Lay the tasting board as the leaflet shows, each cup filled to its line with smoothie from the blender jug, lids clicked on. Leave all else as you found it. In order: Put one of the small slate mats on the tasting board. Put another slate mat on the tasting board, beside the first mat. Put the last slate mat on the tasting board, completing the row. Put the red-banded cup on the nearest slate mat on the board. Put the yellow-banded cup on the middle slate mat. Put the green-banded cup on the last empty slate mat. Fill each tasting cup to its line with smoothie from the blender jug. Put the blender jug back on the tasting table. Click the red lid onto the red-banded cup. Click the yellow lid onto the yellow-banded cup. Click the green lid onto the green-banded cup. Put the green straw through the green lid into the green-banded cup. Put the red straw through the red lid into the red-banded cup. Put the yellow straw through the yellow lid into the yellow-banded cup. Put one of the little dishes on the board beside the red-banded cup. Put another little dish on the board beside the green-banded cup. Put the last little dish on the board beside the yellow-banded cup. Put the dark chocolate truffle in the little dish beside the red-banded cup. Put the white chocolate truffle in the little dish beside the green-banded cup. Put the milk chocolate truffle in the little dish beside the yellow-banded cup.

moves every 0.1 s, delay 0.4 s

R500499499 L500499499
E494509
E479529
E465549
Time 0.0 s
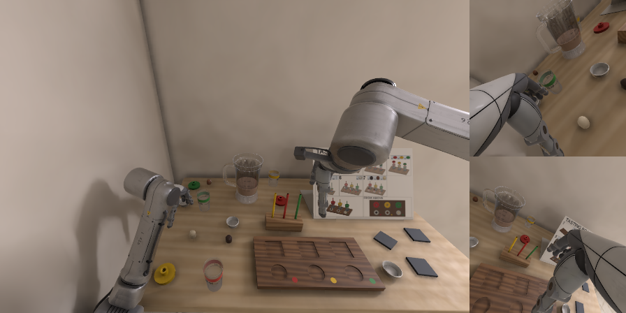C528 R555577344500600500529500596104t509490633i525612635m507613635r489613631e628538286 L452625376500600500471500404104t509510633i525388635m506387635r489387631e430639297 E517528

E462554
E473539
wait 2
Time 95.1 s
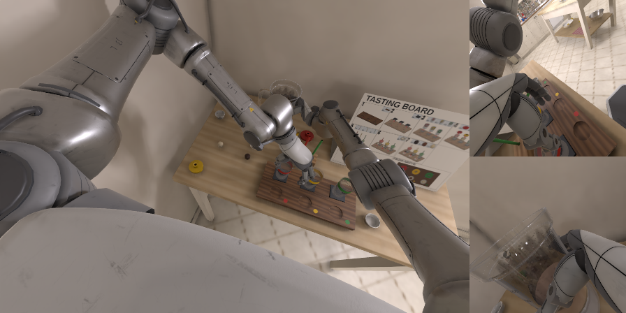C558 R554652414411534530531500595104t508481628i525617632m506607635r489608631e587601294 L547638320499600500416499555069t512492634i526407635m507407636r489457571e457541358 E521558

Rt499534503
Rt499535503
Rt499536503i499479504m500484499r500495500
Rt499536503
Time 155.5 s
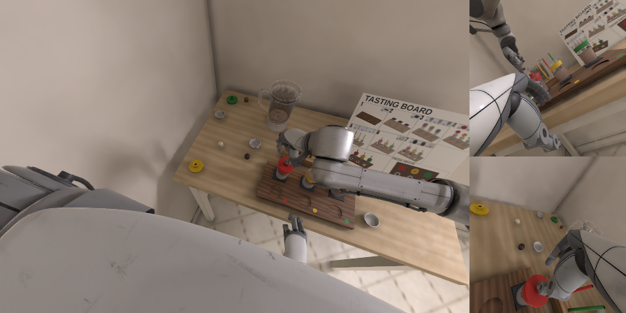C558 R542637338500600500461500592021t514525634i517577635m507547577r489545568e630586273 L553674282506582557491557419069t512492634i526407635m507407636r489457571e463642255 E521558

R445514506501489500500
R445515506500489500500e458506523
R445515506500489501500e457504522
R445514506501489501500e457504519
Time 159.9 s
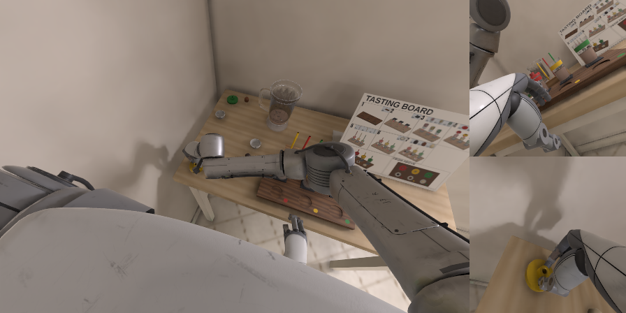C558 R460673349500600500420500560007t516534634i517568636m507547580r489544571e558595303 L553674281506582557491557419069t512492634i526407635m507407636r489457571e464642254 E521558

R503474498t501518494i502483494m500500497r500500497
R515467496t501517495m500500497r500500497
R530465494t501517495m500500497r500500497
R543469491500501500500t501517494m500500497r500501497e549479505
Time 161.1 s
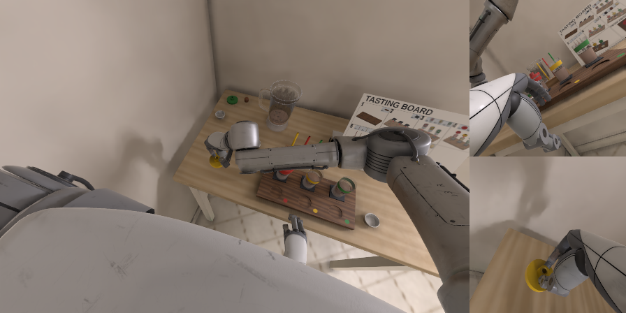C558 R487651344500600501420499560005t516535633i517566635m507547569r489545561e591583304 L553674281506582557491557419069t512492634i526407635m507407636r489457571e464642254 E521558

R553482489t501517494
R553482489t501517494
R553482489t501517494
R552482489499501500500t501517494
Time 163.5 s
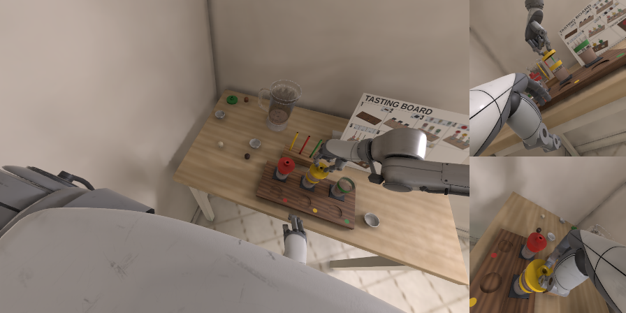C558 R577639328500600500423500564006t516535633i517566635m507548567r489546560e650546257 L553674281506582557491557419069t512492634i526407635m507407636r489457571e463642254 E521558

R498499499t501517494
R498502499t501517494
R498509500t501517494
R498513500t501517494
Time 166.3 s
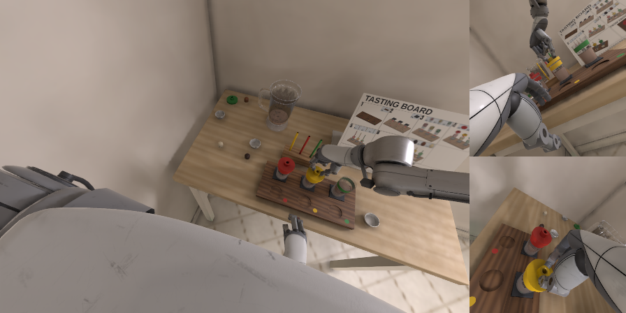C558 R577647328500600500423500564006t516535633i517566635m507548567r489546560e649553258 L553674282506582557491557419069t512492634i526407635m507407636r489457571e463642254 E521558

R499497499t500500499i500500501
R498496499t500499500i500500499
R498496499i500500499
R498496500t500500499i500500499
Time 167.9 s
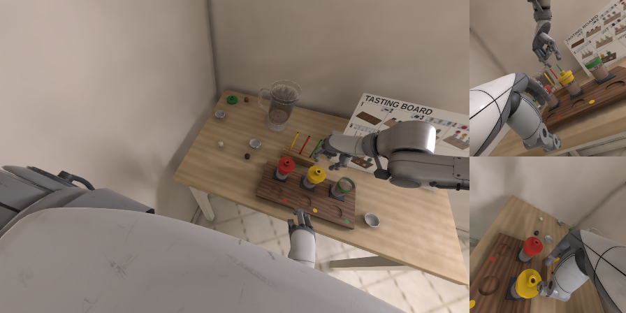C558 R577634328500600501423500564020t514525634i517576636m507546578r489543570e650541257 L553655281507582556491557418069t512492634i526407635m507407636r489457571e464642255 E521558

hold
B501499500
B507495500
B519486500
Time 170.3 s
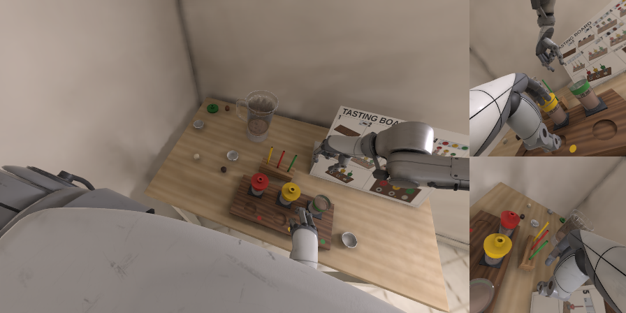C558 R577634328500600500423500564021t514525634i517576636m507547580r489543571e650541258 L553652281506582557491557419069t512492634i526407635m507407636r489457571e465641255 E521558

Lt497515499i493486499m500536455
Li496491498m499520463
Li498494498
Li498498499m501502492
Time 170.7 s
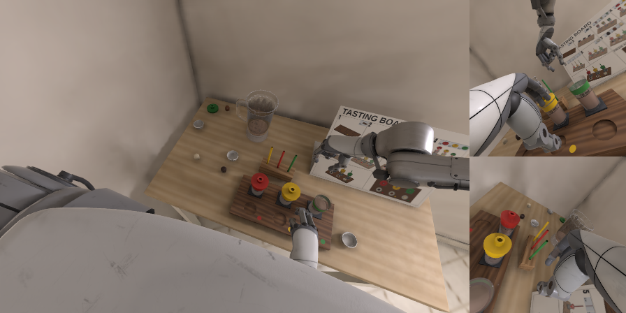C558 R577635328500600500423500564021t514525634i517576636m507547580r489543571e649541258 L553652281506582557491557419069t511495634i524402636m507416632r489457571e464641254 E521558

Lt500501500m501500494
hold
Lm500500498
R499499499 L498499500t500499500i500506501
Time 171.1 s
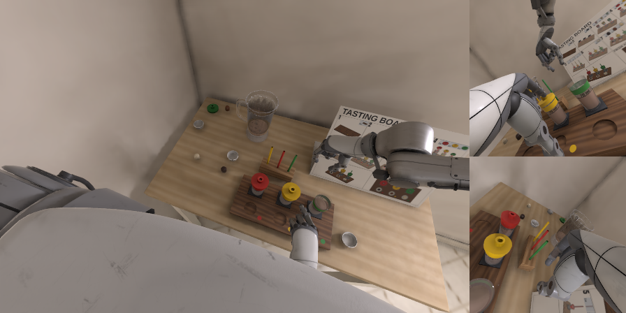C558 R577634328500600500423500564021t514525634i517576636m507547580r489543571e650541258 L553652281506582557491557419072t509509633i518389634m506453586r489457571e465641255 E521558

R508502495500504500500 L494494508t501496501i500510502
R519505490500509500500 L489488518t501493501i500511501
R529508486500514500500 L484484527t502490500i500511500
R534510484500517500500 L481482534t502490500i500510500e482503510
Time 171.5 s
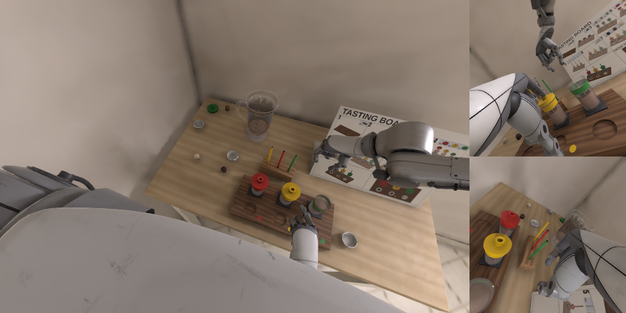C558 R577635328500600500423500564021t514525634i517576636m507547580r489543571e649541258 L553652281506582557491557419074t509510633i516388634m507453580r489457571e464641255 E521558

R536511483500519500500 L479482538t502491500i500510500e480502510
R534510483500519499500 L477484539t502491500i500510500
R534510484500519499500 L477486540t502490500i500511500
R534510485501519500500 L477488541t502489500i500510500
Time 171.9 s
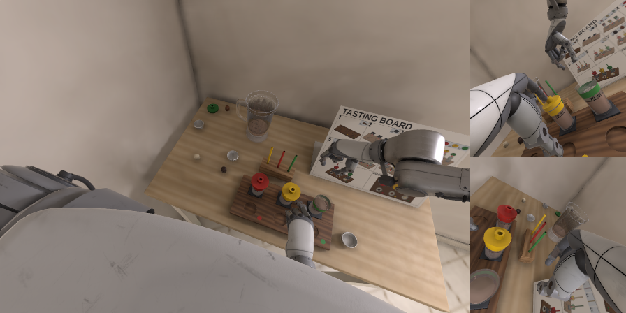C558 R584637325500600500431500572021t514525634i517576636m507547580r489543571e653545249 L549648288506582556491557418058t510502634i516402636m507453580r489457571e461642259 E521558

R535510485501519500500 L477490542500500500500t502490500i500505500
R535510483500518499500 L477491542498500500500t502491500i500504500e481497527
R530509485500515499500 L478492542493502501500t500502500i500503500e483496527
R524507488500511500500 L477492543487504502500t500492499i501515497m500500498r500499498e486495525
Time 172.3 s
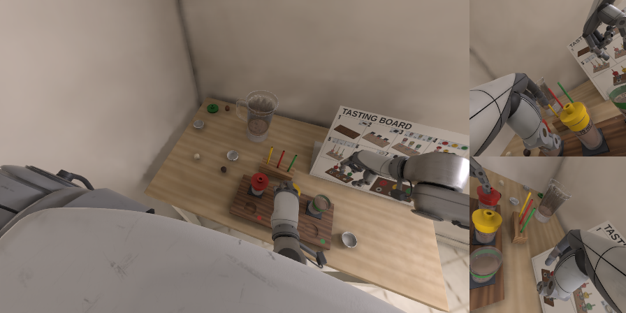C558 R600641319500600500454500589021t514525634i517576636m507547580r489543571e656551232 L540641305507582556490557418039t512490634i516415636m507453580r489457571e452643265 E521558

R513504494500506500500 L478492541484505503500t500501500i500501500m500500501r500499500e490494524
R504500498 L479493540483505503500t500497500m500500501e495493526
L480494539482505503500t500499500i499493501r500501501e499492528
R499499499 L480494538482505504500t500498500e501491530
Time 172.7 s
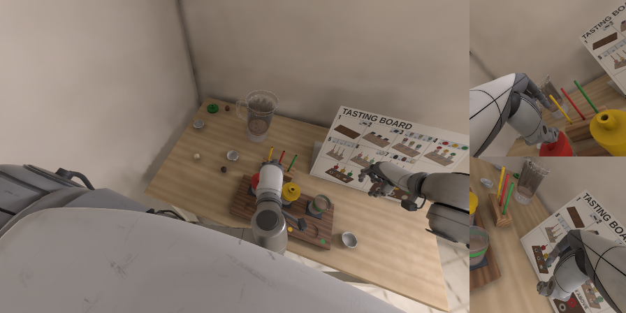C558 R615645312500600500478500598021t514525634i517576636m507547580r489543571e656553219 L531638323507585552489552415026t514480634i517422636m507453580r489457571e443641276 E521558

L480493539483505504500e501489533
L479494540484505504500e500487534
L476495540487504504500e496486532
L475496540491502503500e491486527
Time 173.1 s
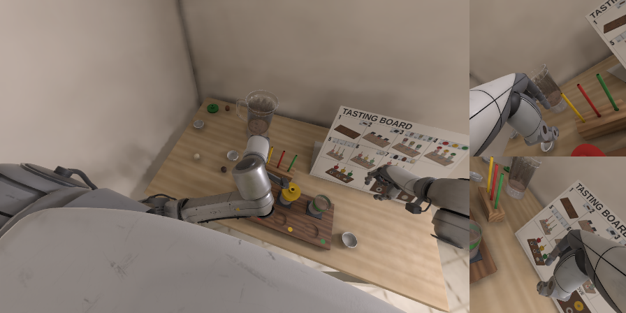C558 R619647311500600500483500599021t514525634i517576636m507547580r489543571e656553216 L522636339506596528480528406023t514477634i517423635m507453580r489456571e440639286 E521558

L473497540496501501500
L472498539499500500500
L471501538
L471502538
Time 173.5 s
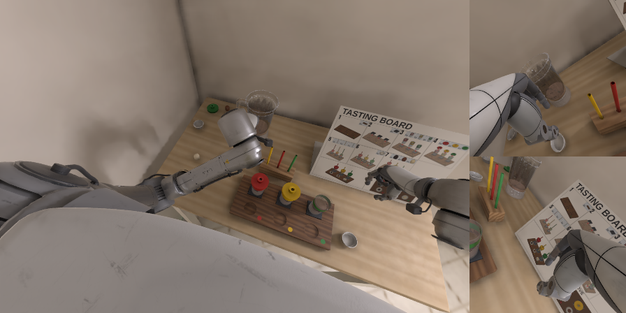C558 R619647310500600500483500599021t514525634i517576636m507547580r489543571e656553216 L513634355501600504472504404023t514476634i516422635m507453580r489457571e439634299 E521558

L470503537
L469504536
L469505536
L470507537
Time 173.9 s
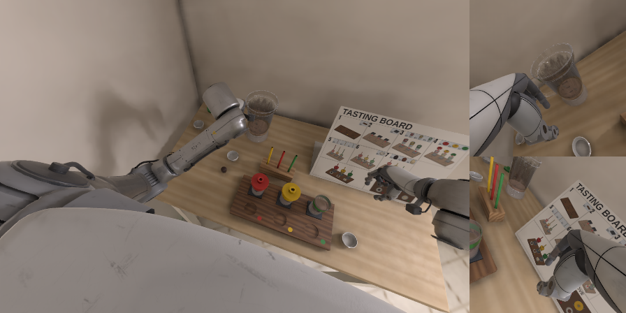C558 R619647310500600500483500599021t514525634i517576636m507547580r489543571e656553216 L502634372500600499472499404023t514476634i516422635m507453580r489457571e432629307 E521558

L472508538
L474509538
L476510540
L479511540
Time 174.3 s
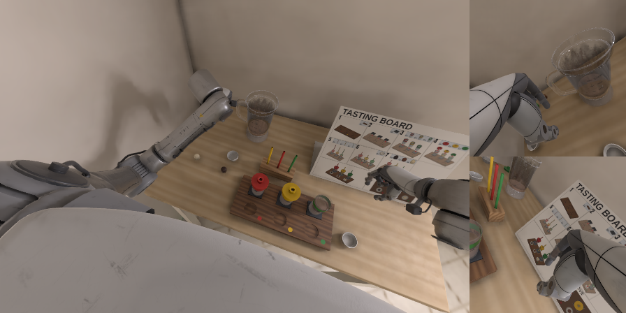C558 R619647310500600500483500599021t514525634i517576636m507547580r489543571e656553216 L490636388500600499472499404023t514476634i516422635m507453580r489457571e424625311 E521558

L482512541
L485514542
L487516542
L489517541
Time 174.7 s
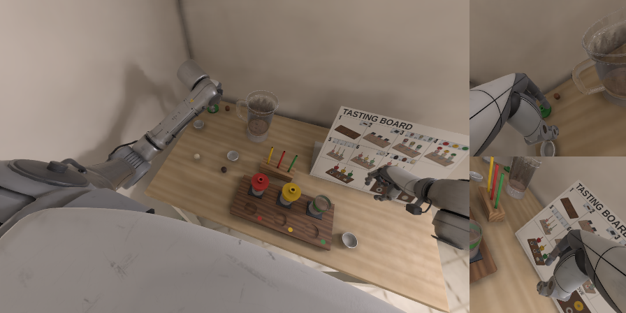C558 R619647310500600500483500599021t514525634i517576636m507547580r489543571e656553216 L479640405500600499472499404023t514476634i516422635m507453580r489457571e421620316 E521558

L491520539
L492524535
L495526524
R499499499 L498523512
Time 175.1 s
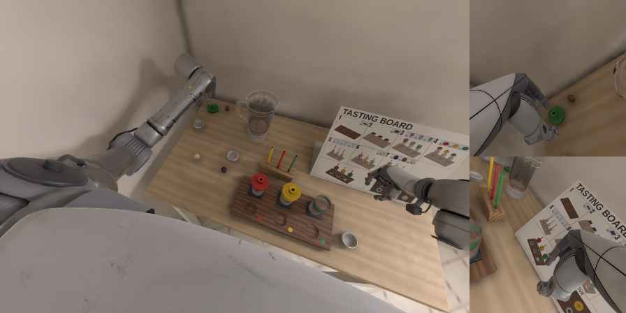C558 R619647310500600500483500599021t514525634i517576636m507547580r489543571e656553215 L472646423500600498472499404023t514476634i516422635m507453580r489457571e423614324 E521558

L500515503
hold
hold
hold
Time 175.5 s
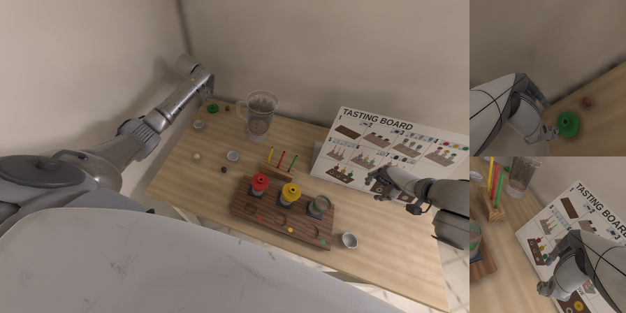C558 R619647310500600500483500599021t514525634i517576636m507547580r489543571e656553215 L469655437501600498472499404023t514476634i516422635m507453580r489457571e430608331 E521558

hold
hold
L500500500
hold
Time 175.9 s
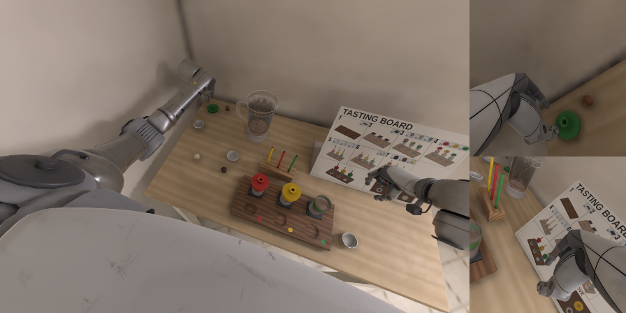C558 R619647310500600500483500599021t514525634i517576636m507547580r489543571e656553215 L469659439500600500472500404023t514476634i516422635m507453580r489457571e432608332 E521558

L500499499
L500499499
hold
hold
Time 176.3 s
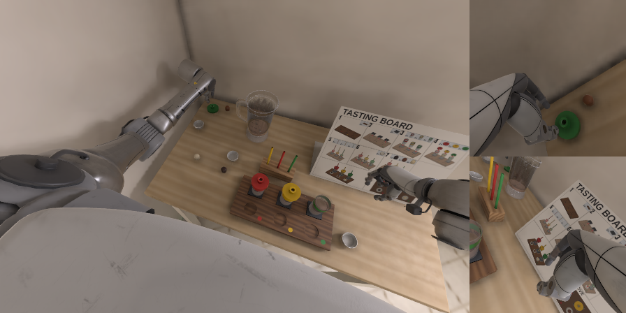C558 R619647310500600500483500599021t514525634i517576636m507547580r489543571e656553215 L469660439500600500472500404023t514476634i516422635m507453580r489457571e432608332 E521558

L500509497
L501518496
L501523496
L500522498
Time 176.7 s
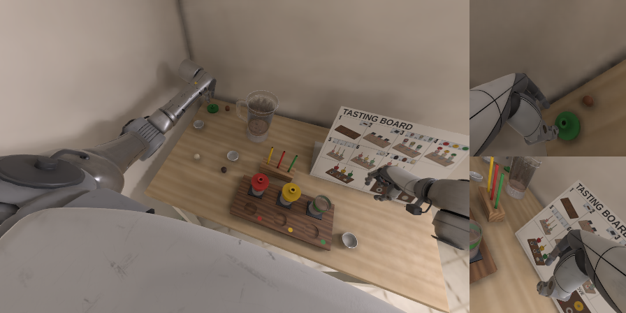C558 R619647310500600500483500599021t514525634i517576636m507547580r489543571e656553215 L470660439500600500472500404023t514476634i516422635m507453580r489457571e432608332 E521558

L500520499
L500516499
L499509499
hold
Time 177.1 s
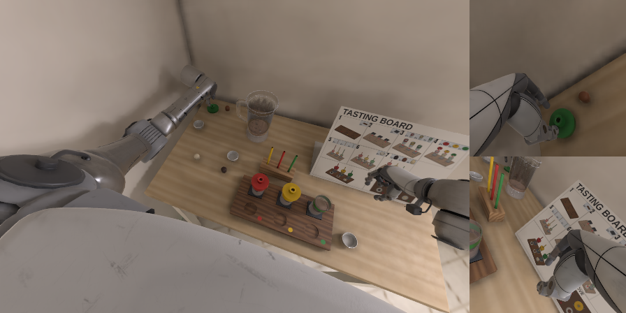C558 R619647310500600500483500599021t514525634i517576636m507547580r489543571e656553215 L470666438500600499472500404023t514476634i516422635m507453580r489457571e434610331 E521558

hold
hold
hold
hold
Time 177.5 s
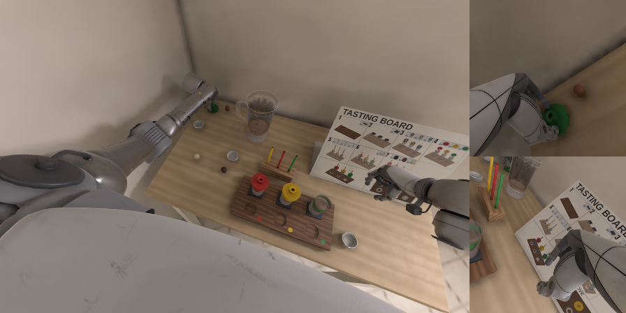C558 R619647310500600500483500599021t514525634i517576636m507547580r489543571e656553215 L470673438500600500472500404022t514476634i516422635m507453580r489457571e437610331 E521558

Lt501497500i500503500
Lt501494500i500506500
Lt501491500i500510500
Lt501490500i500511500
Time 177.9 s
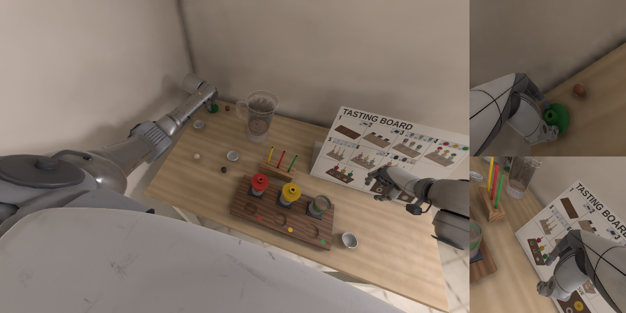C558 R619647310500600500483500599021t514525634i517576636m507547580r489543571e656553215 L470673438500600500472500404022t514476634i516422635m507453580r489457571e437610331 E521558

Lt502490501i501511500
Lt500497499i501505498m500500499r500499499
Lt501490496i502510495m500500497r500500497
Lt501487494i502513494m500500496r500500497
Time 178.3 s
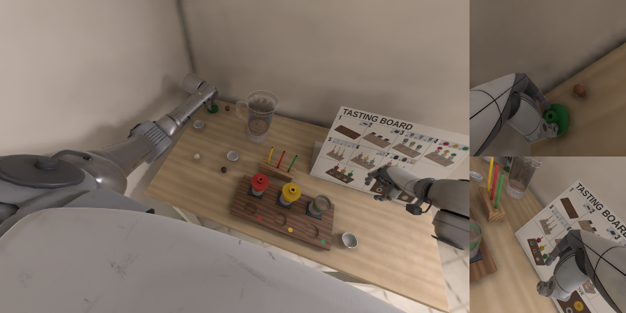C558 R619647310500600500483500599021t514525634i517576636m507547580r489543571e656553215 L470673438500600500472500404014t515471634i516428636m507453580r489457571e437610331 E521558

L499493498t500493497i501506498r500500497
L500481496t500496499i500503499m500500497r500500497
L503473486t500496499m500500497r500500497
L509472470t500494499i500505499m500500497r500500497e480512484
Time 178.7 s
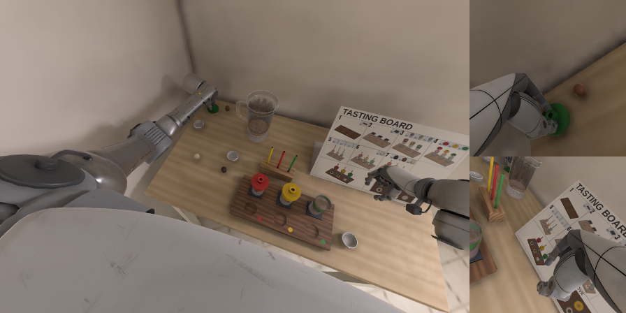C558 R619647310500600500483500599021t514525634i517576636m507547580r489543571e656553215 L470673438500600500472500404008t516467634i517434635m507453579r489456570e437610331 E521558

L513475457t500492498i501507498m500500497r500499497
L516475452t501490497i502509497m500500497r500499497
L517476451t501489496i502511496m500500497r500499497
L518477451t501487496i502513496m500500497r500499498
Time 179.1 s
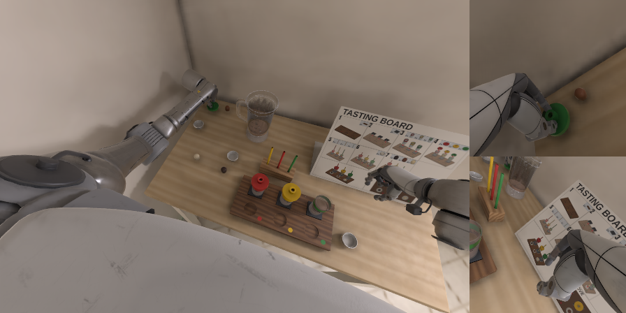C558 R619647310500600500483500599021t514525634i517576636m507547580r489543571e656553215 L471667436500600500472500404008t516467633i517434634m507453575r489457566e433612329 E521558

L518477451t501485495i502514495m500499497r500499499
L518477451t501485495r500498499
L517477450499501500500t501483495i502516495
L517477450499502500500t501484496
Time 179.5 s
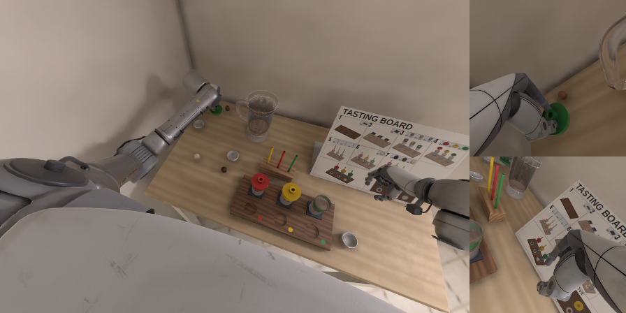C558 R619647310500600500483500599021t514525634i517576636m507547580r489543571e656553215 L478656417500600501472501404007t516466633i517434634m507453571r489455562e426620318 E521558

L518477451498504500500t501484496
L518477451498506500500t501484495
L518477451499508500500t502484495
L520478451499509500500t501484495
